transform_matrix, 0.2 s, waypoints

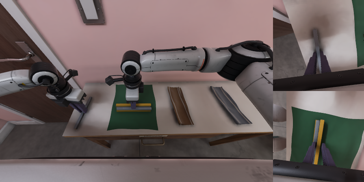R 390 16 840, 0 0 -100, 100 0 0, 24. L 366 291 818, 0 0 -100, -11 -99 0, 14. Base. Head 0 52. Camera 145 0 1272, 61 0 -79, 0 -100 0
right matrix: -0.005 1.000 -0.002 0.390 1.000 0.005 -0.001 0.016 -0.001 -0.002 -1.000 0.840; gripper: 0.024
left matrix: 0.994 -0.106 0.005 0.366 -0.106 -0.994 0.001 0.291 0.005 -0.001 -1.000 0.818; gripper: 0.014
base: 0.000 0.000 0.000
head: 0.000 0.909

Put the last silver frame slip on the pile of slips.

left matrix: 0.994 -0.107 0.005 0.366 -0.107 -0.994 0.000 0.291 0.004 -0.001 -1.000 0.818; gripper: 0.010
